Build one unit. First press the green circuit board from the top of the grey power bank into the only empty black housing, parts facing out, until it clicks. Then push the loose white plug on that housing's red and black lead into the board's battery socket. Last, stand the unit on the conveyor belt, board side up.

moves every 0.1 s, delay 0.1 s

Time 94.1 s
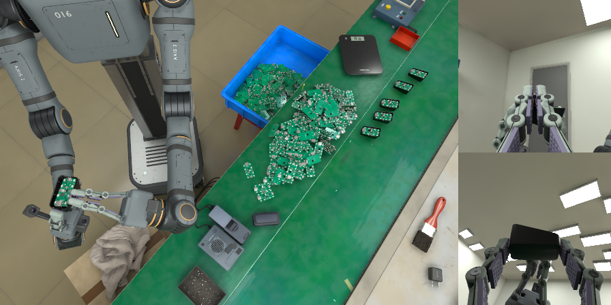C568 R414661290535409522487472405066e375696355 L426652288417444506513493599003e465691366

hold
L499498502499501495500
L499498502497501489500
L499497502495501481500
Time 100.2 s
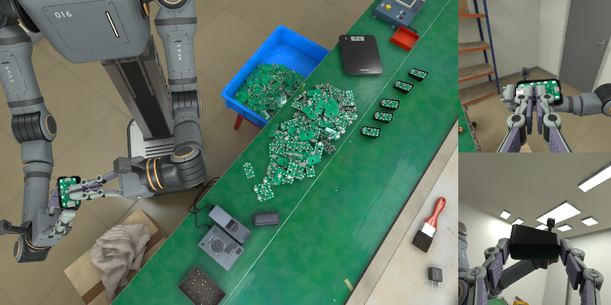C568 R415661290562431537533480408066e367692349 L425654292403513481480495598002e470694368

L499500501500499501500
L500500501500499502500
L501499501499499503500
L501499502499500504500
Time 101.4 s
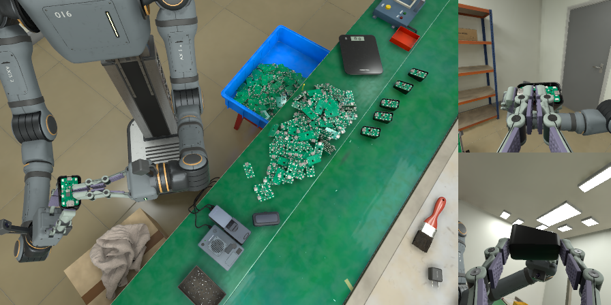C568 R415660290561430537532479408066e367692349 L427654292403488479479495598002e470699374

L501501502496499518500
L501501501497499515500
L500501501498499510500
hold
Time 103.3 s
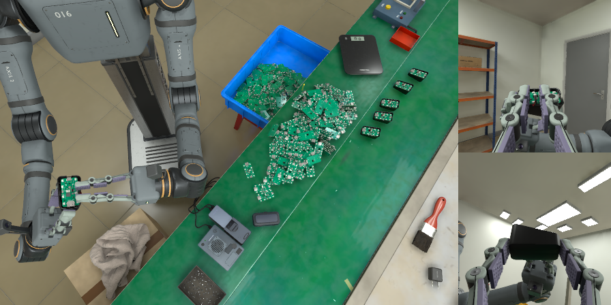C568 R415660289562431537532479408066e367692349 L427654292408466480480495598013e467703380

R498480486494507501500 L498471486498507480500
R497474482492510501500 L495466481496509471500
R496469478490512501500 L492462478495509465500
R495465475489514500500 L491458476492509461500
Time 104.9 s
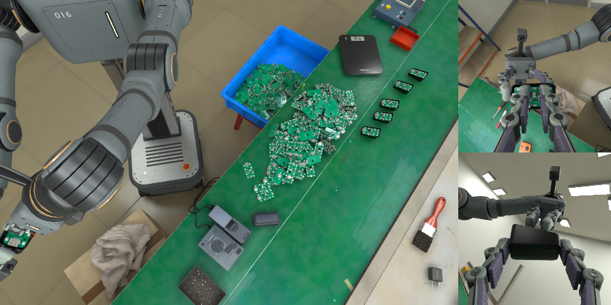C568 R412633268576443531498451413066e363665332 L420621272428569492514526596013e463623347

R500498505
hold
hold
hold
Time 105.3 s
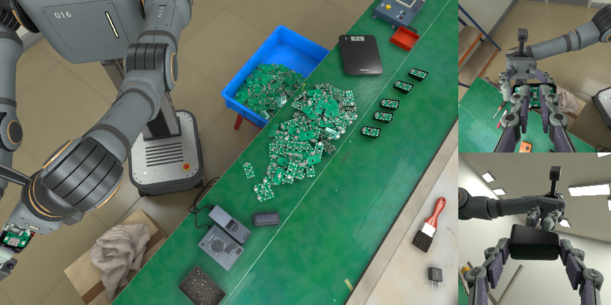C568 R412633268576443531498451413066e362666332 L419621272428569491513526596013e463623347

hold
hold
R501498505 L501501505
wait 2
R501499504
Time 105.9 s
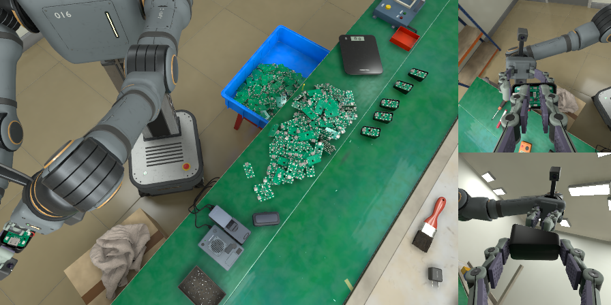C568 R412633268576443531498451413066e362667332 L420621272428569491513526596013e463625347

hold
hold
L499502502
L497505502501500500500
L496507502
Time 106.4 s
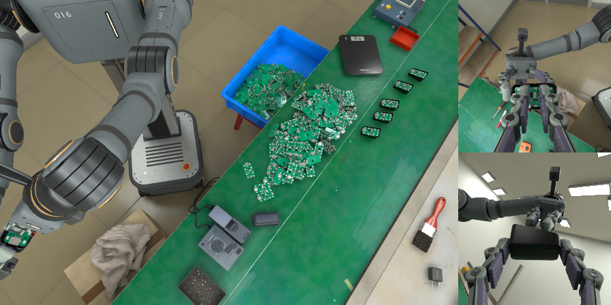C568 R412633268576443531498451413066e363667333 L419621272428569491513526596013e463625347

L496507502
L497505502
hold
L500501503
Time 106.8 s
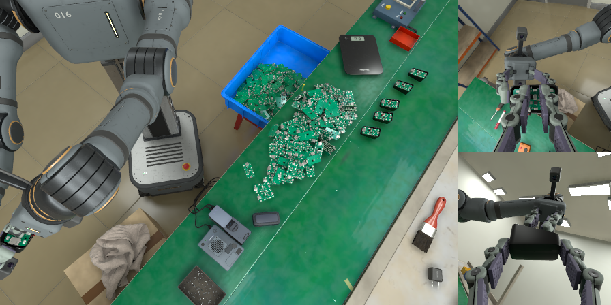C568 R412633268576443531498451413066e363667333 L418624272428569492514525596013e462626347

hold
hold
hold
L501501503500500500494
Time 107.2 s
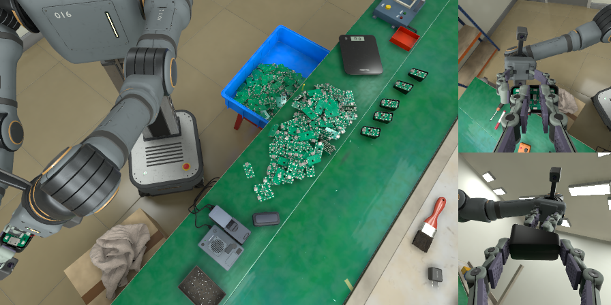C568 R412633268576443531498451413066e362667333 L418624272428569492514525596013e462626347

L501501504500500500494
L501501504500500500494
L501500504500500500495
hold
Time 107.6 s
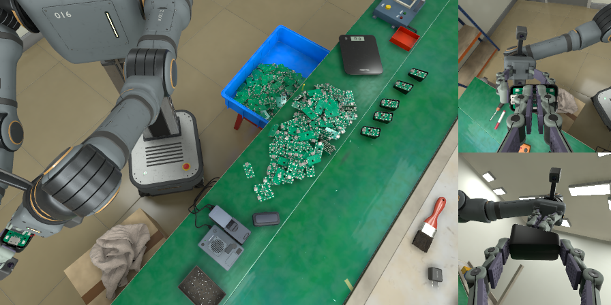C568 R412633268576443531498451413066e362667333 L418624272428569492514525596003e462626347

hold
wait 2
L501500503500501502500
L501501503500503505500
L502501502501503506500
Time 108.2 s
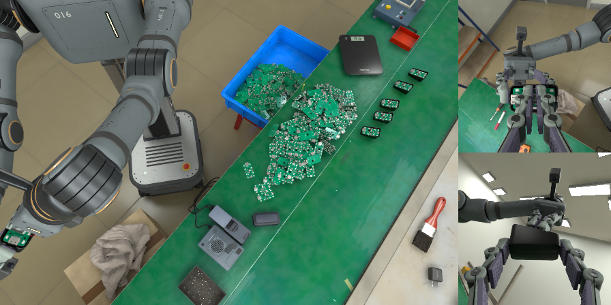C568 R412633268576443531498451413066e363667333 L418624272428569493514525596003e462626347

L502502502501503506500
L501501503500502504500
L501501503
L500501504500501501500
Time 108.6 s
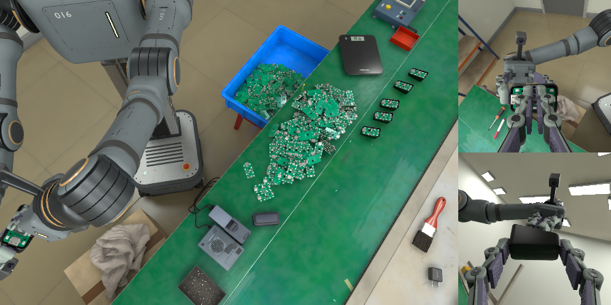C568 R412633268576443531498451413066e362667333 L419624272423564496516525596003e464626347

hold
hold
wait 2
L499503503
L498504503
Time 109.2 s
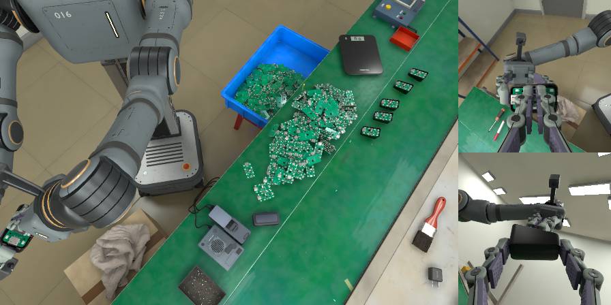C568 R412633268576443531498451413066e362667333 L419624272423564496516525595003e464625347

L497506503
L496507503
hold
hold
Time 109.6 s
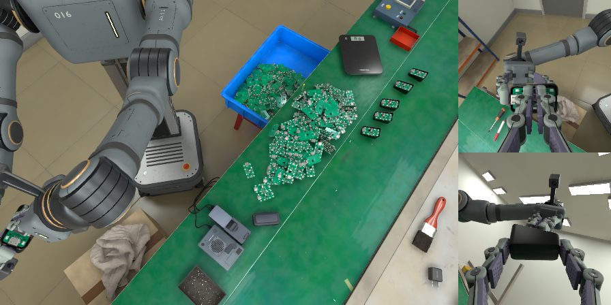C568 R412634268576443531498451413066e362667333 L418625272423564496516525595003e464626347

L498504503
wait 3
R504492504 L498505503
R505490505 L497505502
R506489505 L497506502
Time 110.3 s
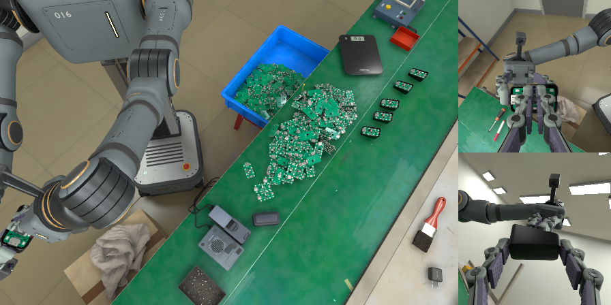C568 R412634268576443531498451413066e362667333 L418625272423564496516525595003e464627347

R506488505 L496507502
R506488506
hold
hold
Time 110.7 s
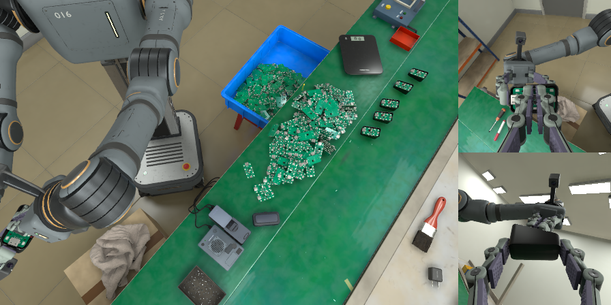C568 R412633268577444531499451413066e362667333 L418625272423564496516526595003e464626347

L495509502
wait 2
L496507503
L498504503
L499502503
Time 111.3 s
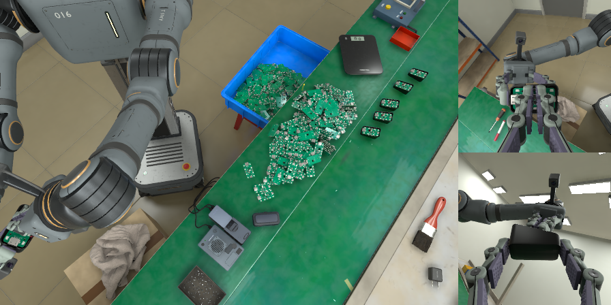C568 R412633268577444531499451413066e362667333 L418625272423564496516526595003e464626347

L500500503500500500504
L500499503
L501498504
R503494504 L501498504
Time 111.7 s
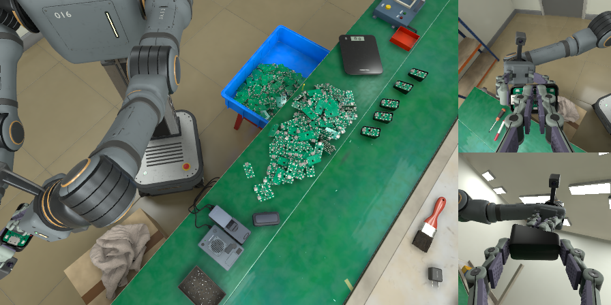C568 R412632268576443531498451413066e362667333 L419623272423563496516525595009e464624347

hold
hold
hold
L499502503
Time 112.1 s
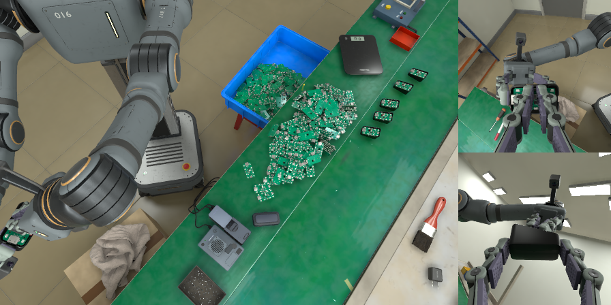C568 R413631269576443531498450413066e363667333 L419623272423564496516525595009e464623347

R501497503500500500500
hold
hold
hold
hold
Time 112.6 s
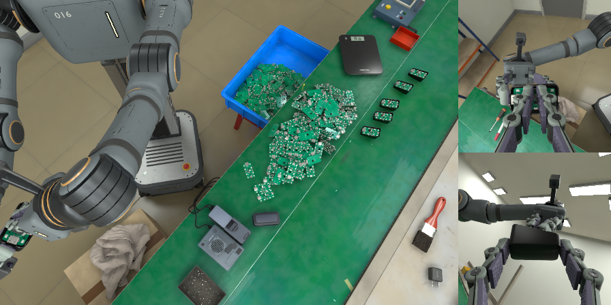C568 R413631268576443531498450413066e363667333 L419623272423563496516525595009e464623347

hold
R501500504500500500500 L499503504
R501502504500500501500 L500505504500499501500
R500504504500500502500 L500507504500499502500
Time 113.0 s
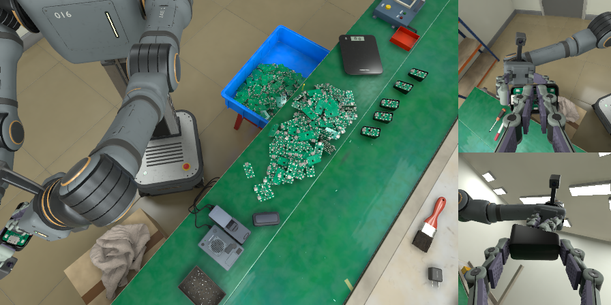C568 R413631269576443531498450413066e363667333 L419623272423563496516525595009e464624347

R500505503500500502500 L500507503
R500505503500500502500 L500507503500500502500
R500505503500500502500 L500506504500500502500
R499505504500500502500 L500506504500500503500
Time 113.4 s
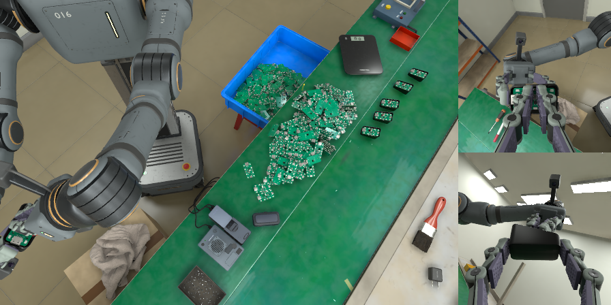C568 R413633268577445531500450413066e362667333 L419625272421562496515526595009e465629346

R499505504500500502500 L500506504
R499506503500500502500 L500505504500499502500
R499506503500500502500 L500505503500499502500
R499506503500500503500 L501504503500500502500
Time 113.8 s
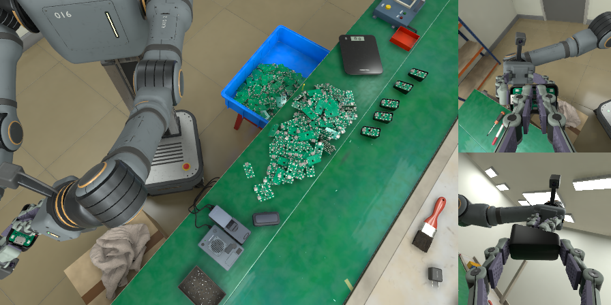C568 R412635269578447532501450413066e362667333 L419627272420560496514526596009e465634346

R499506504 L501504503500500503500
R499506504500500503500 L501504504
R499505504 L501505504500500503500
R499505504500499502500 L501505504
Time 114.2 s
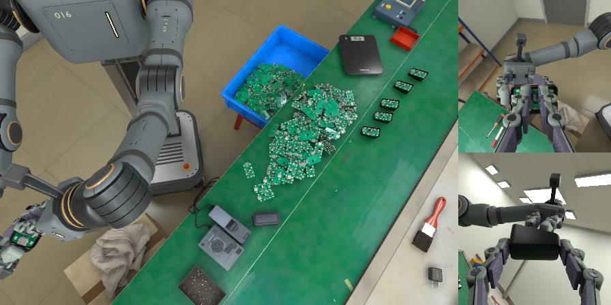C568 R412638269580449532503450413066e361667333 L419629273418558496513526596010e465637346

R499505504500499502500 L501505503500500502500
R499505504500500503500 L501506503500500502500
R499506504500500503500 L501506503500500503500
R499507504500500503500 L501506504500500503500
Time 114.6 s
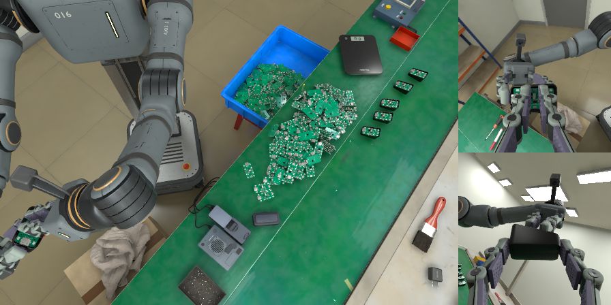C568 R411640269581451532504451413066e361667333 L419631273417556496513526596010e465641345

R499507504 L501507504500500503500
R498507504500499502500 L502508504500499503500
R498508505500499503500 L502509503501499503500
R497508505 L502509503501500504500
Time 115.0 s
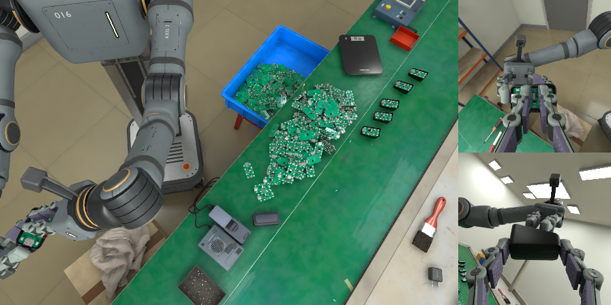C568 R411643269582453532506451413066e360667333 L420633273415553495511527596010e466646346

R497509506501500503500 L502510503501500504506
R497509506501499503500 L501511504500500504500
R497509507501499503500 L501512504500499504500
R497509507500499503500 L502513504500499504500
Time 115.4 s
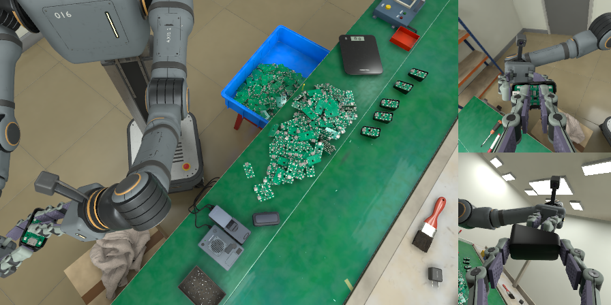C568 R410647269583456533508452413066e359668333 L420637274413549495509526596015e466651346

R497510507500499503500 L502513504501500504500
R497510507 L502514503501500504500
R498510506501499502500 L502514503501500504500
R498510506501499503500 L502514503501500504500
